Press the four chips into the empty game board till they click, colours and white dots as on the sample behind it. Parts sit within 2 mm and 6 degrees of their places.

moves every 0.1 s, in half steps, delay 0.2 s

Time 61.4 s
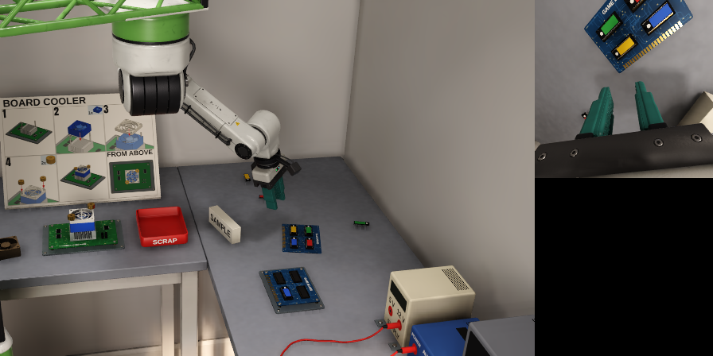C527 R517743696522597514455523414031e431642683

R494506607482474486500
R494518603482472486500
R494534595480472488500
R496544573482474490500
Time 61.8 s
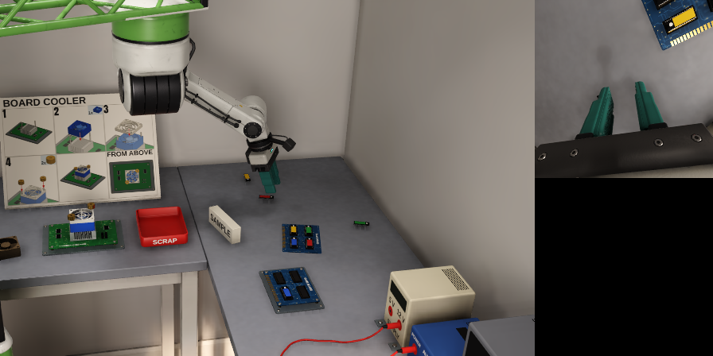C527 R515744722531595505477512403031e433645683

R497546548483476493500
R495538524489482496500
R498528510494490497500
R500514502498496500500
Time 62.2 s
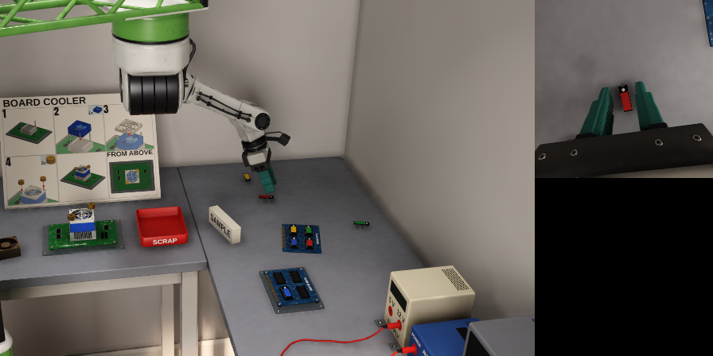C527 R515753733536593499493501400031e440653682

hold
hold
hold
hold
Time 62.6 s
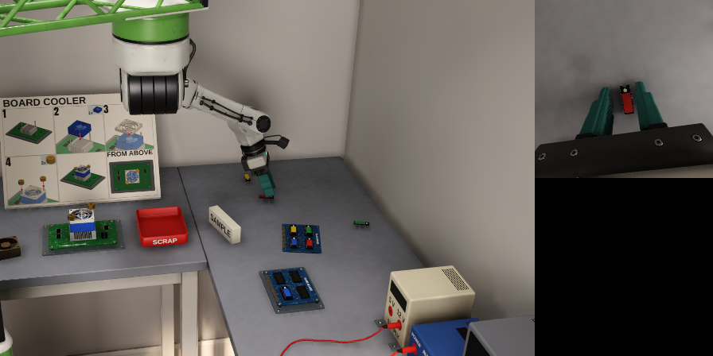C527 R515755734537593498496500400031e442656681

R500506498
R503514496500500500489
R503514496
R500506500
R500502502
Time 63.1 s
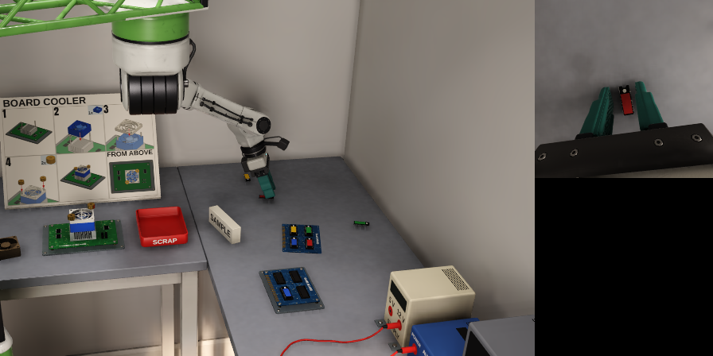C527 R515757733536593498496500400031e443657681

hold
hold
R500498498500500500494
hold
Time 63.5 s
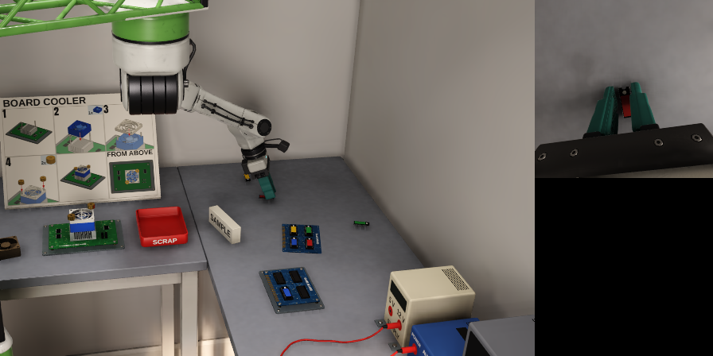C527 R515758733536593498496500400020e444658681

R498500500
R498502500
R500504500
R500504500
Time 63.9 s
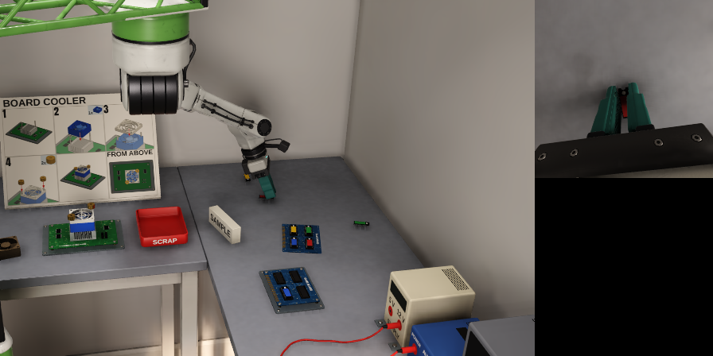C527 R515758733536593498496500400014e443658681

R500504500500500500485
hold
hold
hold
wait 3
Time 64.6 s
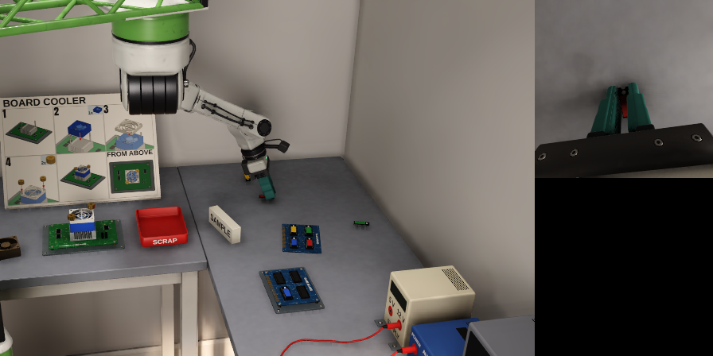C527 R515758733537593498496500400014e444658680

hold
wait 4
R500490498
R500474498500498500500
R502450492500490500500
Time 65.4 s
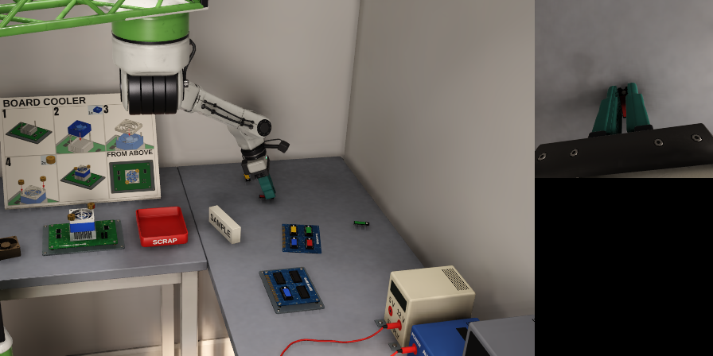C527 R515758733536593498496500400012e443658681

R501438482500480500500
R506440458500470500500e449442509
R509450434500464500500e445452501
R512470415500462500500e450478494
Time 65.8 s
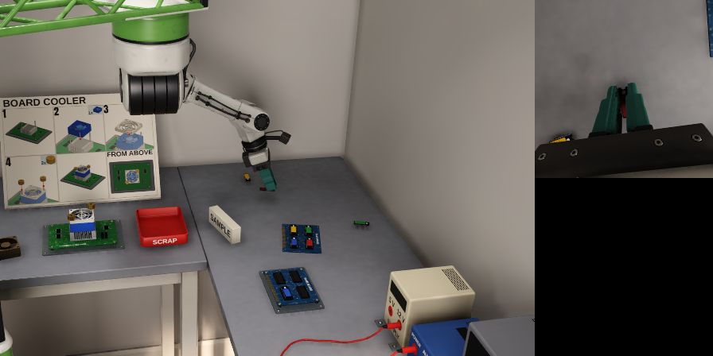C527 R515748731536593503506500400012e435648683

R514488405498460498500e452518485
R515498401498460498500
R515500403500458500500
R516500405500458500500
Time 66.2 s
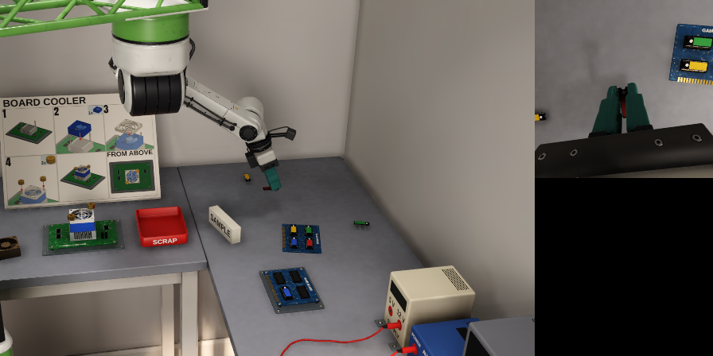C527 R518743713534593512533500406012e425649680

R516500405500460500500
R514498407500460500500
R514500405500460500500
R514502405500460500500
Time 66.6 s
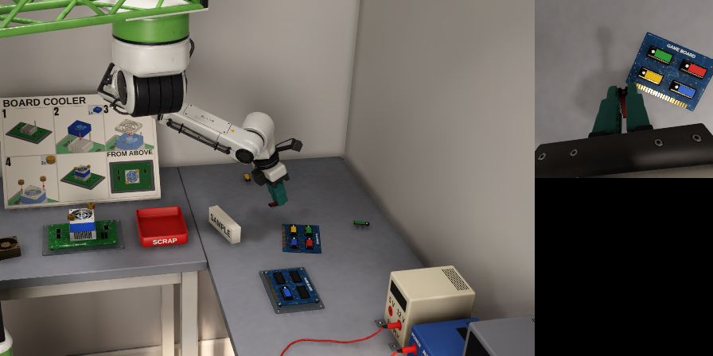C527 R521742695530593521556500417012e422660675

R515500403500460500500
R515500403500460500500
R514500405500460500500
R514502405500460502500e559560467
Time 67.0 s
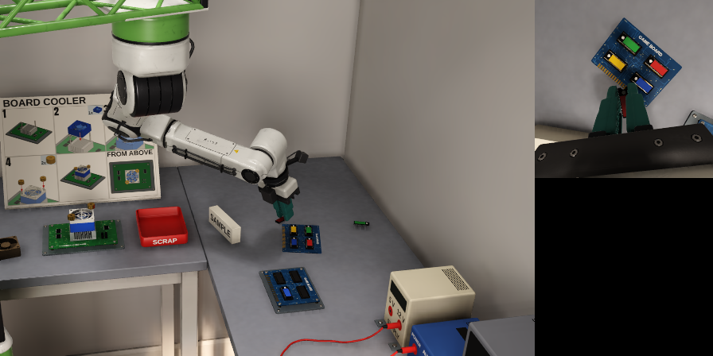C527 R524742672522593529580500440012e429679667

R513500403500460502500e572536485
R513500403500460500500e585512502
R514500405500460500500e595502506
R514502405500460500500e600502499
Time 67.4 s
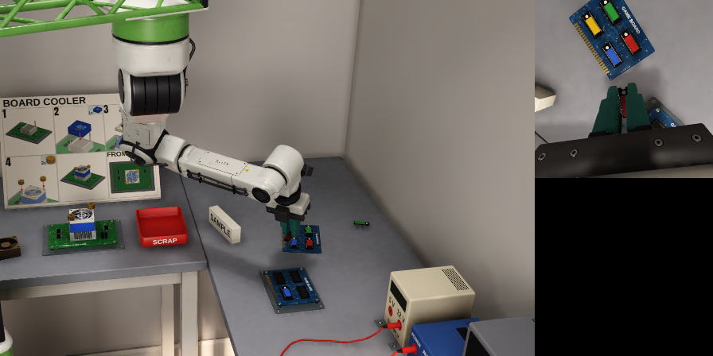C527 R527742652513593534594500466012e443688663

R514504405500458500500e602504489
R514510409500458500500e599504483
R512520415500460500500e592506477
R509530432498462500500e570510473
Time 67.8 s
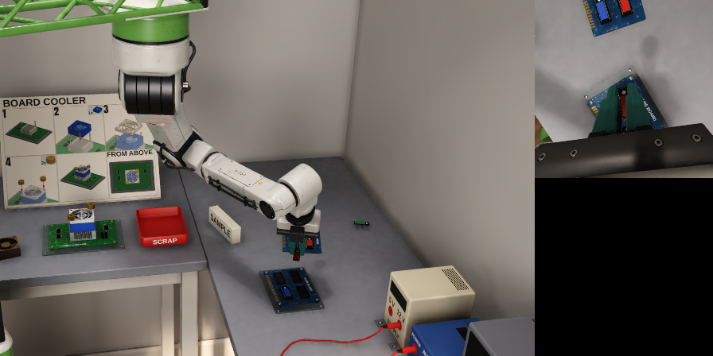C527 R530743634503593537600500491012e459688663

R507536454498464500500e546512474
R504532478500474500500e520512479
R502524492500486500500e504510489
R500512500
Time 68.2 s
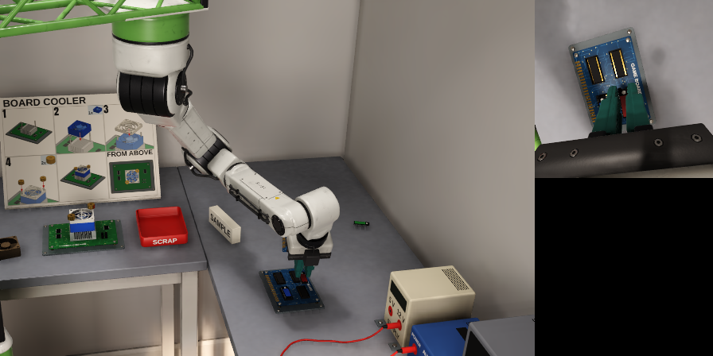C527 R532749619492593536598500521012e475691656

hold
hold
hold
R500506500500502500500
R500512500
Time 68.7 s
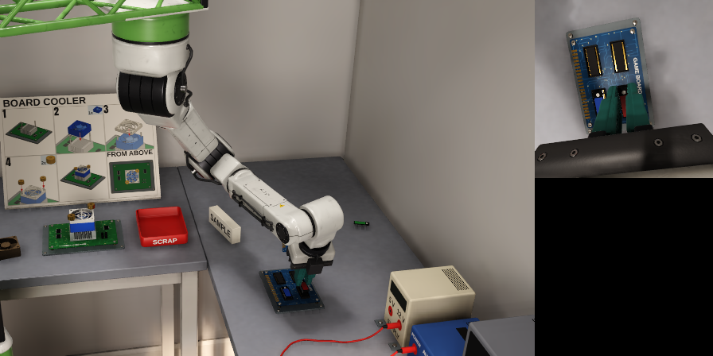C527 R532752619491593536597500525012e475691656

R500510500500502500500
R500508500
hold
R500504500
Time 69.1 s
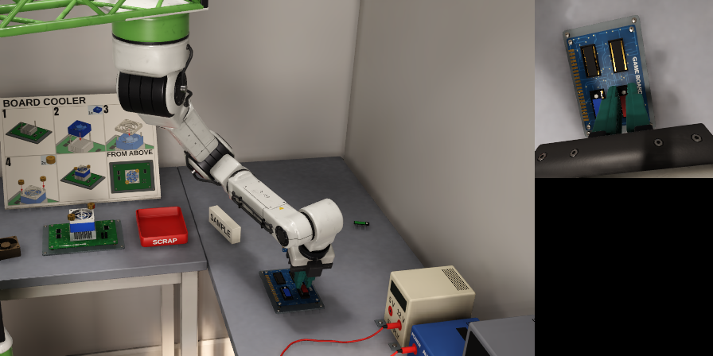C527 R532754619491593536597500524012e475691656

hold
R498502500
hold
R500502500
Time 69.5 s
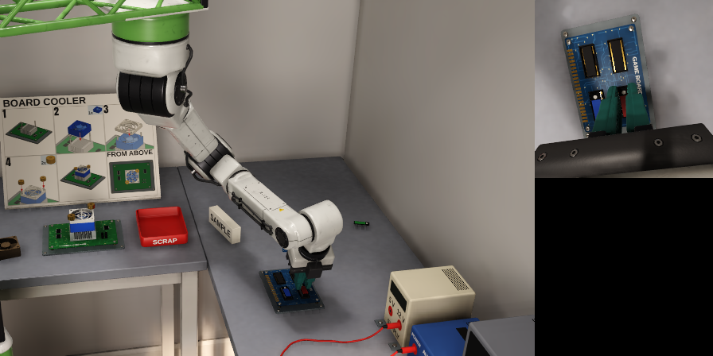C527 R532755619491593536597500524012e475692656

hold
R500502500
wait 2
R500508500
R500514500
R500520500
R500522500
R500524500
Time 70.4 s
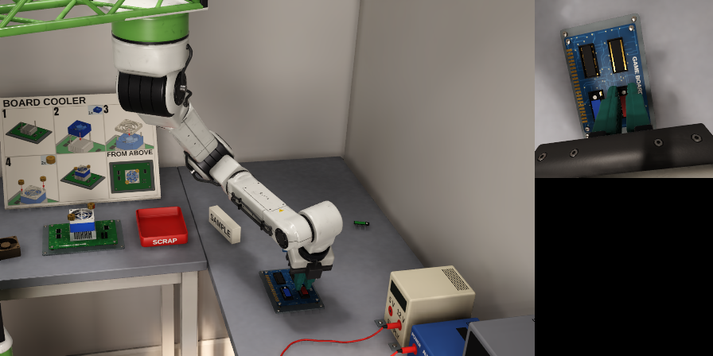C527 R532755619491593536597500524012e475692655

R500526500
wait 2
R500516500
R500508500
R500500500
R500496500
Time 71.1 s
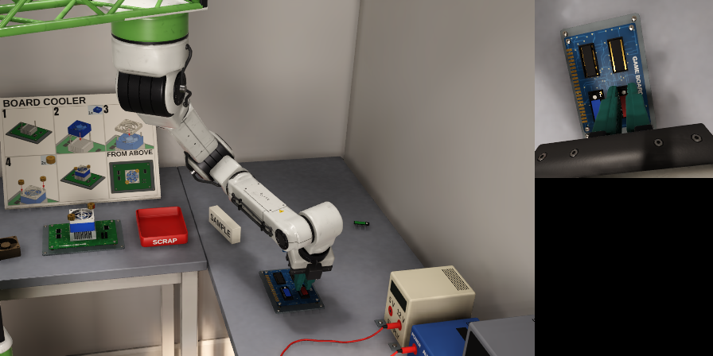C527 R532755619491593536597500524012e475692655

R500494500
hold
hold
R500494500500500500519
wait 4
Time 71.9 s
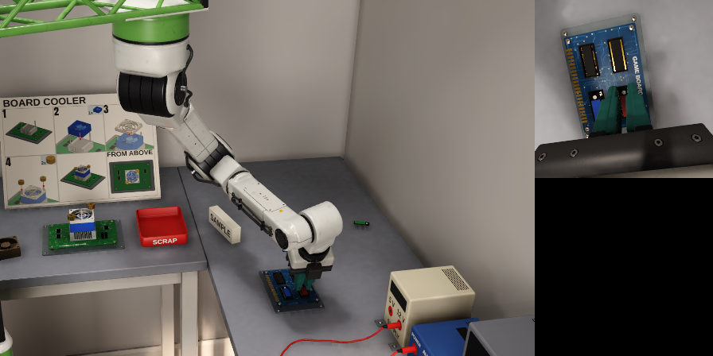C527 R532755619491593536597500524012e475692655

hold
hold
hold
hold
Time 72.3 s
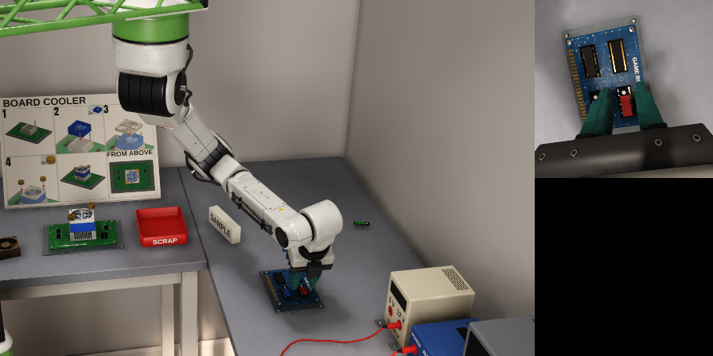C527 R532754619491593536597500524031e475691656

hold
R500488498
R500474500
R498458510e502480519
R493450525502500500500e507458538
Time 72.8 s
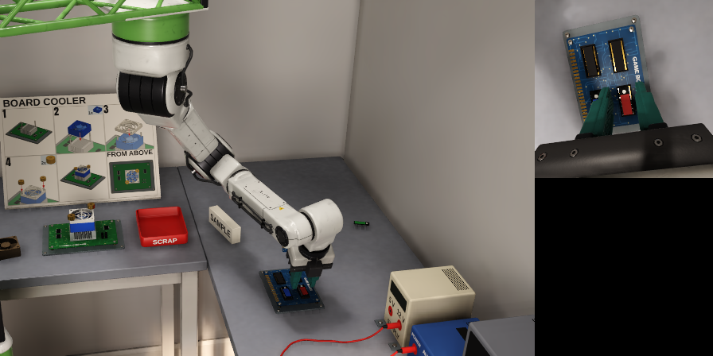C527 R532753619491593536597500524031e475691656

R488456551e492448549
R481468576504502501500
R477482597504502501500
R473494609
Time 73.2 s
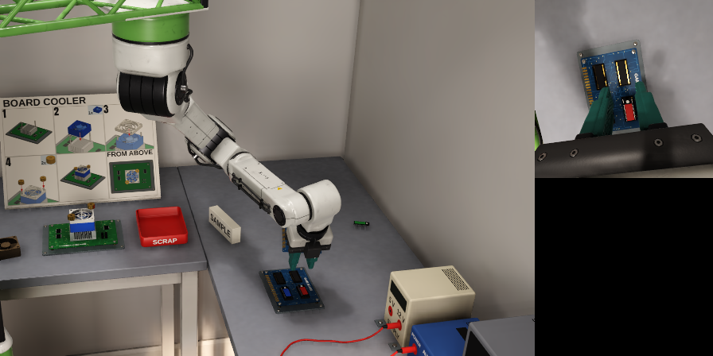C527 R530744627491593537597500523031e475684662

R472500613504500501500
R472500613
R474500613504502501500
R474498615504502501500
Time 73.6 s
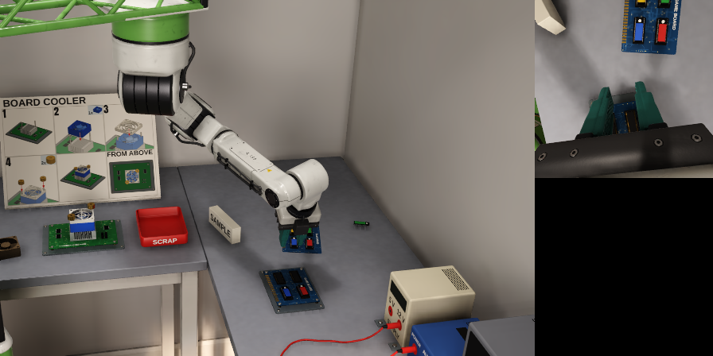C527 R525743649491591539597500523031e462674672

R472498613504500501500
R472498613504500501500e445474510
R472500613504502501500
R472500613504502501500
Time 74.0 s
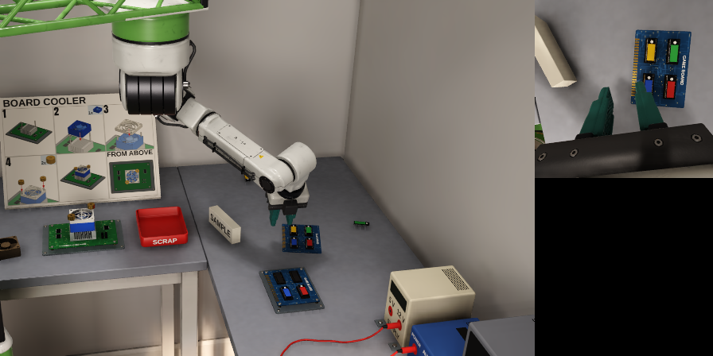C527 R519742673491590542598500522031e450665678

R474500611504500501500
R474498611504500501500
R474498613504502501500
R472498613504502501500
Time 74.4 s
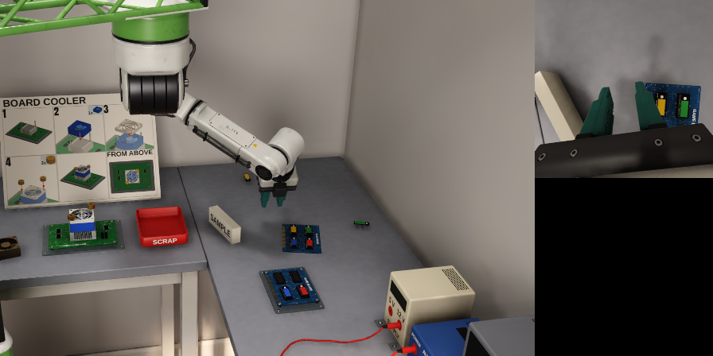C527 R513743700490589544598500521031e439658680

R472500611504500501500e491478506
R474498611504500499500e498478508
R474498613504502499500
R474498613504502501500
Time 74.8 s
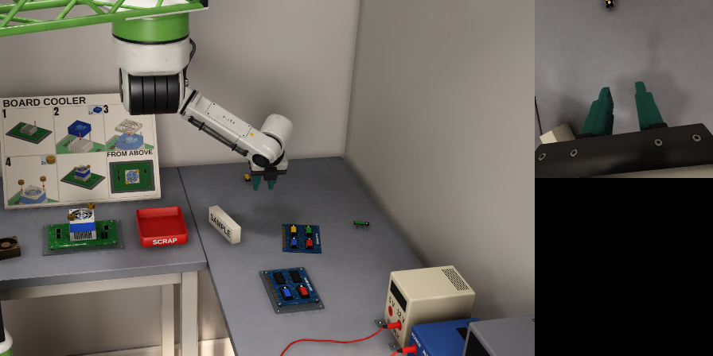C527 R507743721490588546598501521031e437655681

R472500611504502501500
R474504611504502501500
R473518607504500501500
R477532599504500499500
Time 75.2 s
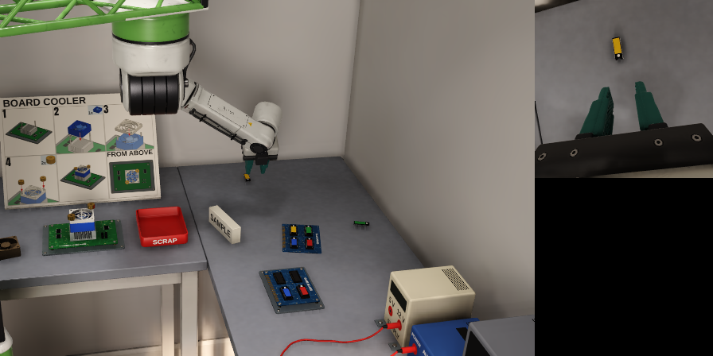C527 R502743745490587548598500520031e439653682

R481542576504502499500
R488544551504502501500
R495540524504500501500
R499530506
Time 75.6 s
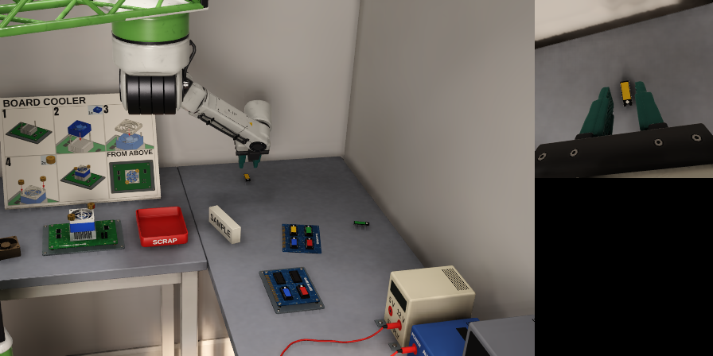C527 R497750764490586551598500519031e448658681

R500516498
hold
hold
hold
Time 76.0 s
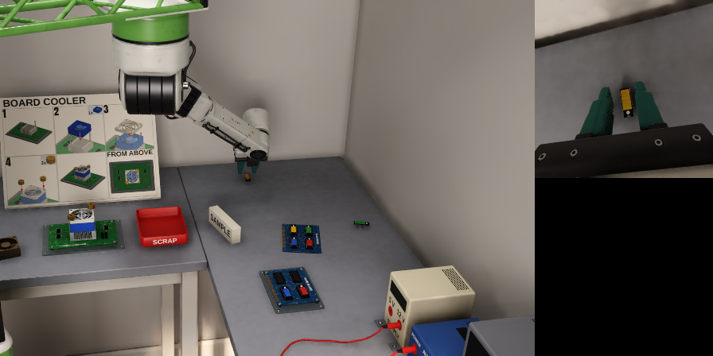C527 R497755766490585552598500519031e454663679

hold
R500508500
R500514500500500500489
R502514498
R500506500
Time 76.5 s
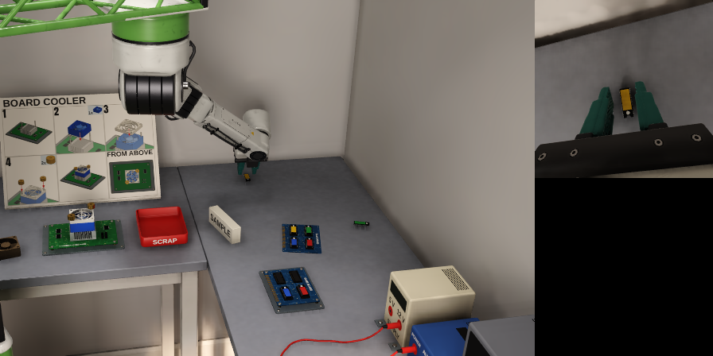C527 R496756766490585552598500519031e454664679

hold
hold
R500500498500500500494
hold
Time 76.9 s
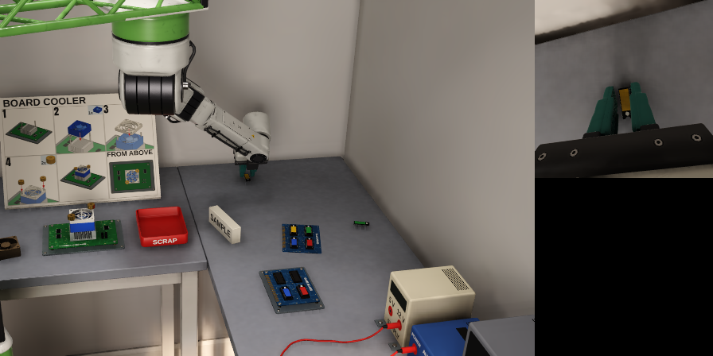C527 R497757766490585552598500519020e455665678

hold
R500502500
R500506500500500500485
hold
hold
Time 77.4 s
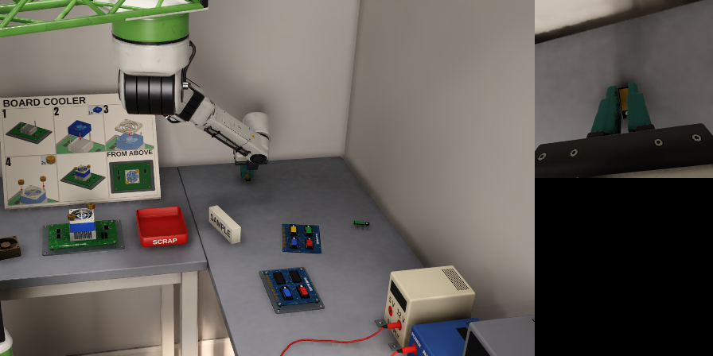C527 R497758766490585552598500519013e456665678

hold
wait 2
R500490500
R500474498500502500500e481474513
R499452494500510500500
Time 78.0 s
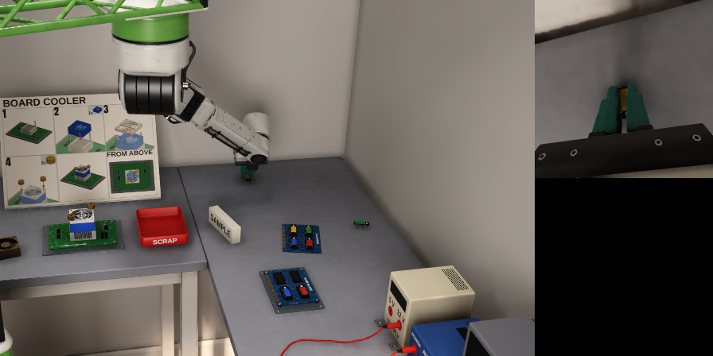C527 R497758766490585552598500519012e456665678

R501440486500520500500
R503440472500528500500
R508450457500534500500
R509470445500538500500
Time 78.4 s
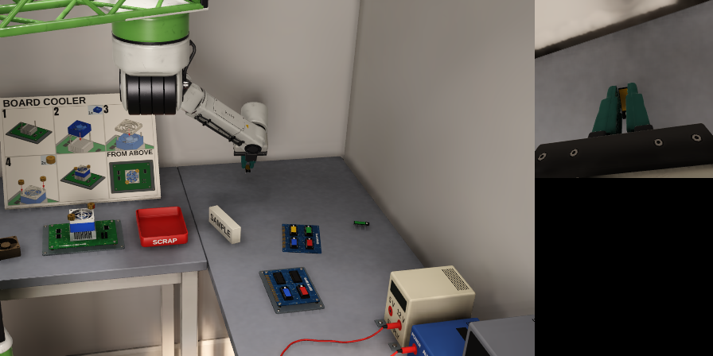C527 R497748764495585553600500510012e447658681

R508488436498540500500
R511500433498540500500
R511500435500538500500
R511502435500538500500e450506484
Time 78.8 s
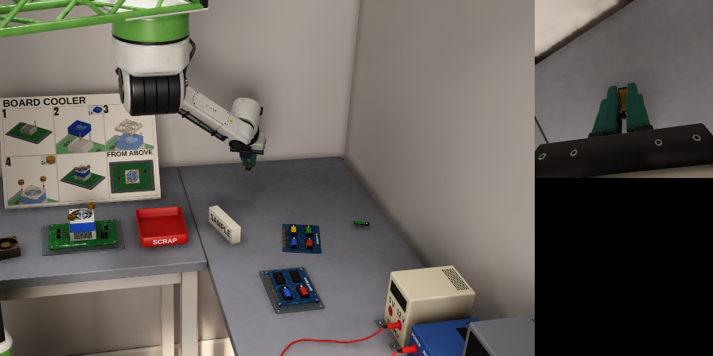C527 R499742752509585552598500482012e432650681

R511500435498540500500e445518477
R513500435498540500500e448526474
R511498435500538500500e450528472
R511500435500538500500e455530471
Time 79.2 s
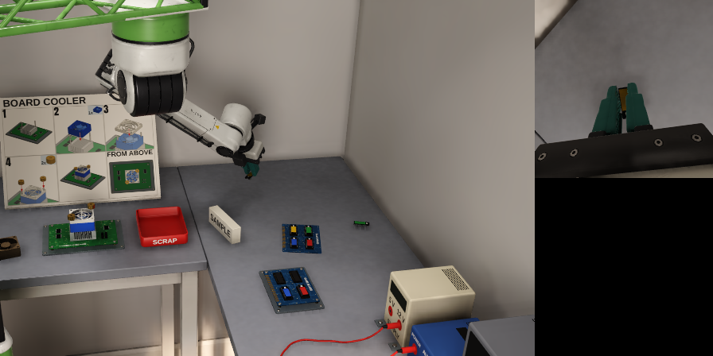C527 R501742738524585547589500455012e421651678

R511500435500538500500e459528470
R511500435500540500500e466518475
R511500435500540500500e469510480
R511502435498538500500e473512481
